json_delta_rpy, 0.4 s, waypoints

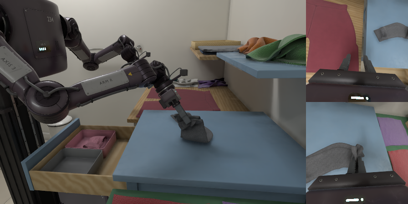R 647 -47 227, 57 -26 -78, -7 -96 27, 6. L 459 316 259, 54 -11 -83, 0 -99 14, 40. Base. Camera 620 -658 510, -14 93 -33, 99 14 -4

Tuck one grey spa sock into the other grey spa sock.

{"right": {"position": {"x": 9.1, "y": 38.4, "z": -1.9}, "rotation": {"roll": -7.8, "pitch": -1.4, "yaw": 4.8}, "grip": 0.04}, "left": {"position": {"x": 0.0, "y": 0.2, "z": -0.1}}}
